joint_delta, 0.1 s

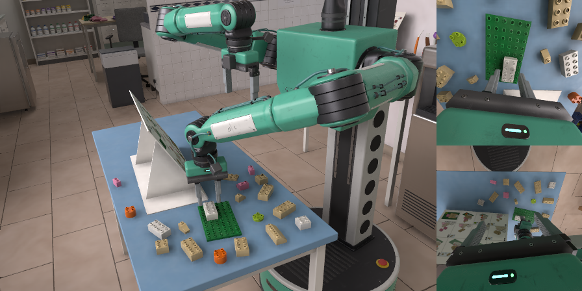R joints 111 20 -82 111 -67 96 -86, 425 -1 325, 0 0 -100, 0 100 0, 110. L joints 99 18 -115 93 98 -69 -43, 584 42 57, 0 1 -100, 91 -41 -1, 41. Torso joints 511. Base. Camera 1025 807 645, -48 -76 -43, -83 56 -6

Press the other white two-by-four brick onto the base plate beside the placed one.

R501499501497502502499500 L516512505468526483354539 T498 B500500500
